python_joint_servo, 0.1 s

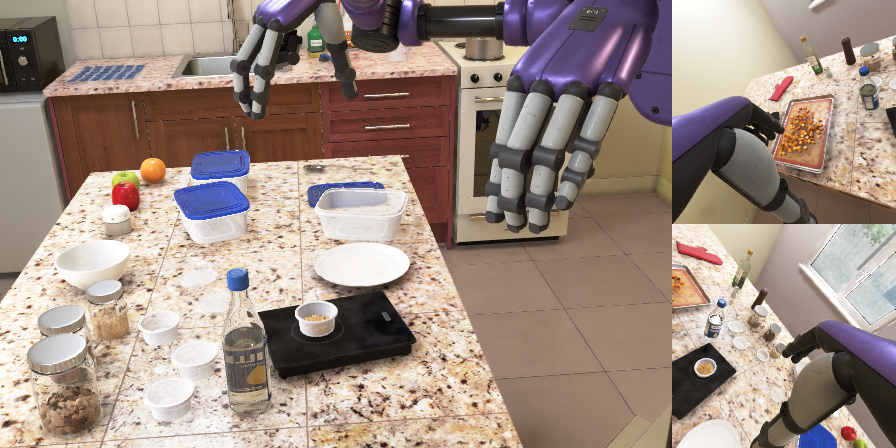R joints 76 71 -42 114 67 -100 48, 690 -594 394, 0 0 -100, 96 -28 0, 168, tips 26 -17 217, 41 178 219, 11 181 219, -17 70 116, -37 68 104. L joints 101 12 -75 91 62 -97 74, 788 -39 386, 0 0 -100, -100 0 0, 168, tips 27 17 217, 37 -180 219, 7 -181 219, -22 -182 213, -49 -180 181. Torso joints 546. Camera 1606 408 740, -64 -65 -41, -70 71 -4
right.servo_j([1.327, 1.234, -0.731, 1.986, 1.178, -1.740, 0.837])
right.gripper.move(0.168)
right.move_thumb(0.026, -0.017, 0.217)
right.move_index(0.041, 0.178, 0.219)
right.move_middle(0.011, 0.181, 0.219)
right.move_ring(-0.017, 0.070, 0.116)
right.move_little(-0.037, 0.068, 0.104)
left.servo_j([1.754, 0.202, -1.317, 1.580, 1.079, -1.699, 1.285])
left.gripper.move(0.168)
left.move_thumb(0.027, 0.017, 0.217)
left.move_index(0.037, -0.180, 0.219)
left.move_middle(0.007, -0.181, 0.219)
left.move_ring(-0.022, -0.182, 0.213)
left.move_little(-0.049, -0.180, 0.181)
torso.move(0.546)

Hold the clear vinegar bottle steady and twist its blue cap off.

right.servo_j([1.344, 1.177, -0.750, 1.959, 1.130, -1.775, 0.871])
right.gripper.move(0.148)
right.move_thumb(0.026, -0.007, 0.218)
right.move_index(0.042, 0.165, 0.219)
right.move_middle(0.011, 0.169, 0.219)
right.move_little(-0.036, 0.068, 0.105)
left.servo_j([1.722, 0.205, -1.308, 1.578, 1.050, -1.654, 1.326])
left.gripper.move(0.147)
left.move_thumb(0.027, 0.004, 0.218)
left.move_index(0.037, -0.167, 0.219)
left.move_middle(0.007, -0.169, 0.219)
left.move_ring(-0.022, -0.170, 0.213)
left.move_little(-0.049, -0.172, 0.185)
